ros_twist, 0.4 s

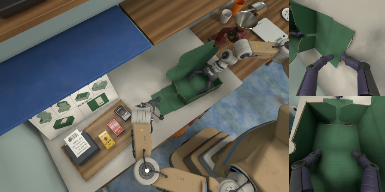R 472 -34 868, 8 62 -78, 99 -13 1, 80, tips 0 -49 146, 0 48 147. L 506 217 875, 19 -59 -79, -24 75 -62, 17, tips 0 18 146, 0 -16 146. Base. Camera 249 485 1874, 31 -22 -93, -57 -82 0

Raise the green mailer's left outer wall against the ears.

right_twist: {linear: {x: 0.000, y: 0.001, z: 0.000}, angular: {x: 0.00, y: 0.00, z: 0.00}}
right_gripper: {position: 0.079}
right_thumb: {thumb_x: 0.000, thumb_y: 0.003, thumb_z: -0.002}
right_index: {index_x: 0.000, index_y: 0.004, index_z: 0.001}
left_twist: {linear: {x: -0.002, y: -0.019, z: 0.055}, angular: {x: 0.00, y: 0.00, z: 0.00}}
left_gripper: {position: 0.006}
left_thumb: {thumb_x: 0.000, thumb_y: 0.000, thumb_z: 0.000}
left_index: {index_x: 0.000, index_y: 0.000, index_z: 0.000}
cmd_vel: {linear: {x: 0.000, y: 0.000}, angular: {z: 0.000}}
